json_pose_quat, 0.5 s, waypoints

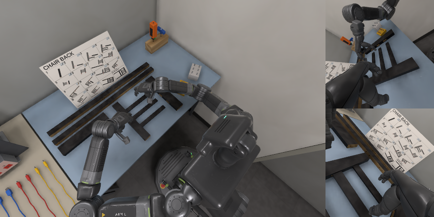R 560 -68 65, 2 1 -100, 94 33 2, 79, tips 15 0 125, 24 94 126, 6 94 126, -10 40 66, -21 39 60. L 480 141 102, 8 4 -100, -22 97 2, 61, tips 15 -9 125, 24 -85 126, 6 -85 125, -10 -40 66, -21 -39 60. Base. Camera 175 234 930, 25 -35 -90, -71 -70 7
{"right": {"position": [0.560, -0.068, 0.065], "rotation": [0.007, 0.579, 0.815, 0.009], "gripper": 0.079, "thumb": [0.015, 0.000, 0.125], "index": [0.024, 0.094, 0.126], "middle": [0.006, 0.094, 0.126], "ring": [-0.010, 0.040, 0.066], "little": [-0.021, 0.039, 0.060]}, "left": {"position": [0.480, 0.141, 0.102], "rotation": [0.043, -0.112, 0.993, 0.015], "gripper": 0.061, "thumb": [0.015, -0.009, 0.125], "index": [0.024, -0.085, 0.126], "middle": [0.006, -0.085, 0.125], "ring": [-0.010, -0.040, 0.066], "little": [-0.021, -0.039, 0.060]}, "base": [0.000, 0.000, 0.000]}

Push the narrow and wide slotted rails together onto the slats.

{"right": {"position": [0.536, -0.113, 0.067], "rotation": [0.001, 0.415, 0.910, 0.008], "gripper": 0.080, "thumb": [0.015, -0.001, 0.125], "index": [0.024, 0.095, 0.126], "ring": [-0.010, 0.041, 0.065]}, "left": {"position": [0.480, 0.086, 0.073], "rotation": [-0.001, -0.001, 1.000, -0.001], "gripper": 0.062, "thumb": [0.015, -0.008, 0.125], "middle": [0.006, -0.085, 0.126], "ring": [-0.010, -0.041, 0.066]}}
